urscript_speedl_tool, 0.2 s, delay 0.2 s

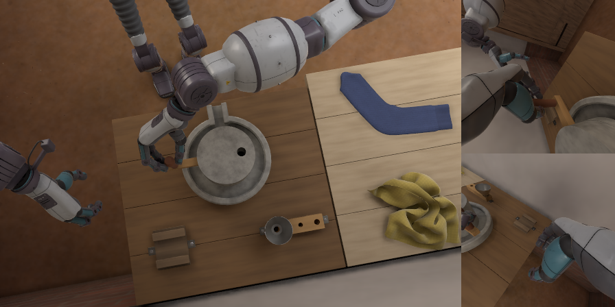R -376 936 36, 15 96 24, 38 17 -91, 62, tips 21 16 153, 30 99 154, 6 99 154. L -163 919 116, 15 78 -60, 98 -3 21, 17, tips 21 -37 153, 30 -76 155, 5 -74 154. Camera 1881, 0 99 14, 100 0 0

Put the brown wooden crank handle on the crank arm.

speedl(in_tool([0.000, 0.000, 0.000, 0.00, 0.00, 0.00]), a=5) # right
rq_move(122) # right
set_thumb([0.000, 0.000, 0.000]) # right
set_index([0.000, 0.000, 0.000]) # right
set_middle([0.000, 0.000, 0.000]) # right
speedl(in_tool([0.006, 0.004, 0.008, 0.00, 0.00, 0.00]), a=5) # left
rq_move(249) # left
set_thumb([0.000, 0.000, 0.000]) # left
set_index([0.000, 0.000, 0.000]) # left
set_middle([0.000, 0.000, 0.000]) # left
